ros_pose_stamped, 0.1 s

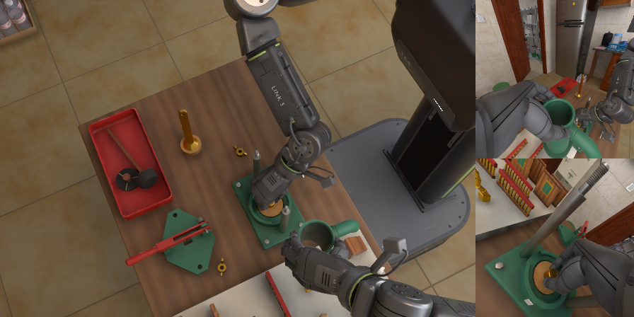R 473 36 41, 1 0 -100, 99 17 1, 9, tips 13 22 104, 13 50 106, 6 38 53, -9 36 47, -18 35 43. L 481 198 314, -33 -55 -76, -86 51 0, 51, tips 12 -8 105, 18 -72 106, 3 -72 105, -11 -67 102, -23 -68 92. Base. Camera 664 347 1148, -14 -36 -92, -90 43 -3
right_pose: {position: {x: 0.4734, y: 0.0360, z: 0.0414}, orientation: {x: 0.644, y: 0.765, z: 0.004, w: 0.005}}
right_gripper: {position: 0.0088}
right_thumb: {thumb_x: 0.0131, thumb_y: 0.0225, thumb_z: 0.1045}
right_index: {index_x: 0.0131, index_y: 0.0496, index_z: 0.1060}
right_middle: {middle_x: 0.0058, middle_y: 0.0381, middle_z: 0.0529}
right_ring: {ring_x: -0.0087, ring_y: 0.0358, ring_z: 0.0471}
right_little: {little_x: -0.0183, little_y: 0.0348, little_z: 0.0428}
left_pose: {position: {x: 0.4809, y: 0.1984, z: 0.3140}, orientation: {x: 0.463, y: -0.817, z: 0.169, w: 0.299}}
left_gripper: {position: 0.0512}
left_thumb: {thumb_x: 0.0121, thumb_y: -0.0082, thumb_z: 0.1045}
left_index: {index_x: 0.0178, index_y: -0.0715, index_z: 0.1056}
left_middle: {middle_x: 0.0032, middle_y: -0.0723, middle_z: 0.1055}
left_ring: {ring_x: -0.0113, ring_y: -0.0669, ring_z: 0.1023}
left_little: {little_x: -0.0231, little_y: -0.0676, little_z: 0.0916}
base: {forward: 0.0000, left: 0.0000, turn_left: 0.000}

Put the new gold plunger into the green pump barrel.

right_pose: {position: {x: 0.4736, y: 0.0358, z: 0.0507}, orientation: {x: 0.644, y: 0.765, z: 0.005, w: 0.005}}
right_gripper: {position: 0.0111}
right_thumb: {thumb_x: 0.0131, thumb_y: 0.0205, thumb_z: 0.1045}
right_index: {index_x: 0.0131, index_y: 0.0516, index_z: 0.1060}
right_middle: {middle_x: 0.0058, middle_y: 0.0381, middle_z: 0.0528}
right_ring: {ring_x: -0.0090, ring_y: 0.0352, ring_z: 0.0468}
right_little: {little_x: -0.0177, little_y: 0.0340, little_z: 0.0434}
left_pose: {position: {x: 0.4798, y: 0.1900, z: 0.3212}, orientation: {x: 0.463, y: -0.817, z: 0.169, w: 0.300}}
left_gripper: {position: 0.0365}
left_thumb: {thumb_x: 0.0176, thumb_y: -0.0582, thumb_z: 0.0836}
left_index: {index_x: 0.0167, index_y: -0.0413, index_z: 0.0986}
left_middle: {middle_x: 0.0038, middle_y: -0.0546, middle_z: 0.1022}
left_ring: {ring_x: -0.0096, ring_y: -0.0585, ring_z: 0.1010}
left_little: {little_x: -0.0230, little_y: -0.0674, little_z: 0.0916}
base: {forward: -0.0001, left: -0.0001, turn_left: 0.000}
